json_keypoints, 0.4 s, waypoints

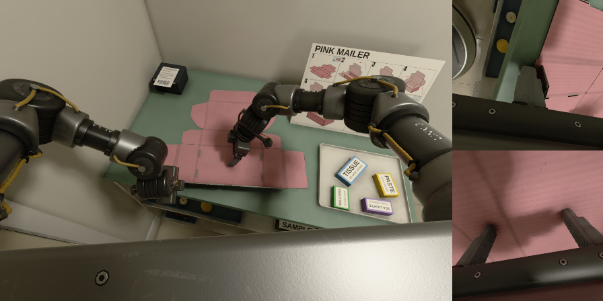R 513 -51 17, 3 31 -95, -99 10 0, 100. L 391 152 20, 34 -4 -94, 93 -12 35, 0. Base. Camera 112 -4 729, 50 -3 -87, -6 -100 0
{"right": {"points": [509.3, -88.2, 131.0, 572.9, -56.9, 17.1, 453.6, -44.7, 17.0]}, "left": {"points": [349.6, 156.3, 132.2, 400.1, 150.5, 23.1, 381.4, 152.8, 16.2]}, "base": [0.0, 0.0, 0.000]}

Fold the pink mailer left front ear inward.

{"right": {"points": [509.2, -88.6, 116.1, 573.0, -57.8, 2.1, 453.7, -45.4, 1.8]}, "left": {"points": [413.0, 131.4, 139.1, 445.5, 127.6, 23.2, 425.6, 130.0, 19.3]}, "base": [-0.1, 0.0, 0.000]}
